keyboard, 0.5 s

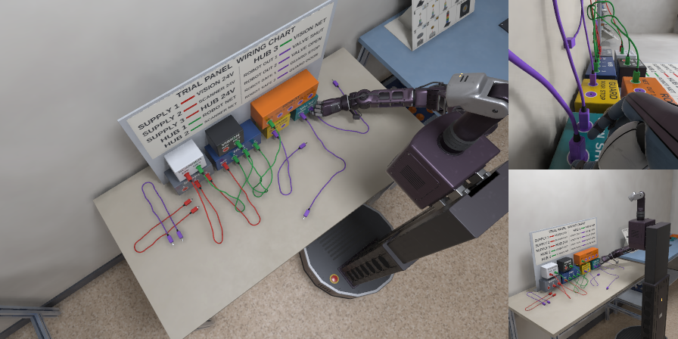R 243 1268 797, -61 63 48, -74 -24 -63, 16, tips 14 20 104, 13 60 105, 6 37 59, -8 33 51, -19 34 46. Base. Camera 1322, -1 92 38, 100 1 0

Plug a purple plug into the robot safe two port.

> d20 r25 s13 index -1 0 0 middle -1 0 1 ring 0 0 3 little 1 -1 2
